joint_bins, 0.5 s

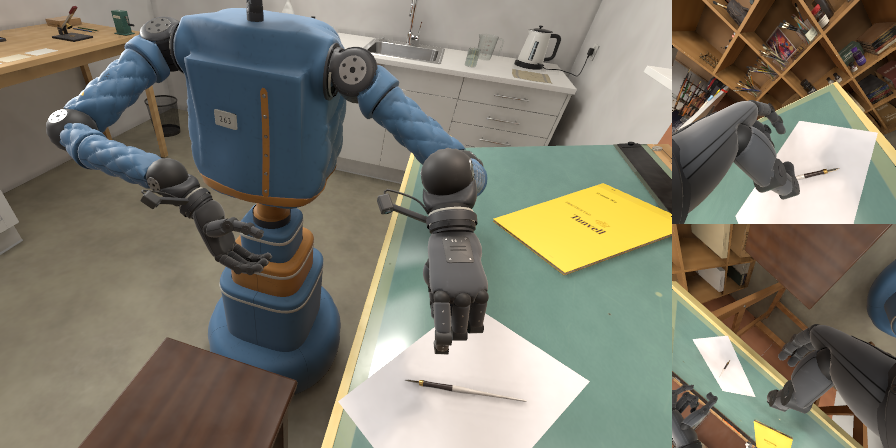R joints 70 14 -85 97 -114 32 -10, 460 190 1008, 5 99 10, 16 9 -98, 50, tips 17 13 123, 27 80 125, 6 80 124, -16 80 121. L joints 33 60 -8 102 37 -72 24, 573 522 1062, 24 19 -95, -94 -21 -28, 28, tips 17 -16 108, 27 -77 109, 6 -43 75, -13 -40 66. Torso joints 382. Camera 903 440 1464, -77 -18 -61, -29 95 8

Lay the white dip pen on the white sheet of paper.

128 128 128 128 128 128 128 134 128 128 128 128 128 128 128 128 128 128 128 128 128 128 128 129 128 127 128 74 128 128 128 128 128 128 128 128 128 128 128 128 128
